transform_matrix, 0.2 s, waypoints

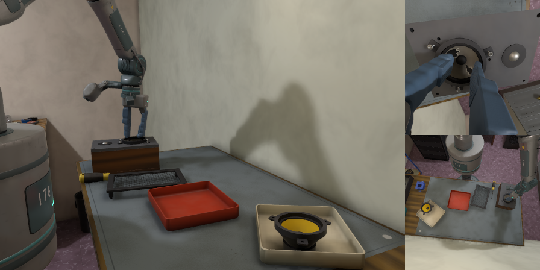R 312 529 923, -10 3 -99, -95 30 11, 34. Base. Camera 365 -644 1140, 18 96 -19, 98 -19 -2
matrix: -0.297 -0.950 -0.101 0.312 -0.955 0.295 0.029 0.529 0.002 0.106 -0.994 0.923; gripper: 0.034
base: 0.000 0.000 0.000

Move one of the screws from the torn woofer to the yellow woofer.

matrix: -0.227 -0.956 -0.188 0.326 -0.974 0.223 0.043 0.557 0.000 0.193 -0.981 0.944; gripper: 0.017
base: 0.000 0.001 0.000
